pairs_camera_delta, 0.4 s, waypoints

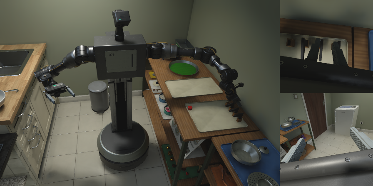R -440 29 1136, 69 51 -51, -70 31 -64, 110. L 715 75 1424, 63 59 50, 4 62 -79, 30. Base. Camera 1061, 2 -79 -62

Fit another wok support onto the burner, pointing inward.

R: position x=+0 y=+0 z=+0 | L: position x=+5 y=+27 z=-31 rotation rx=+0.6 ry=-5.6 rz=-4.9 | base forward=+0 left=+0 turn_left=+0.0
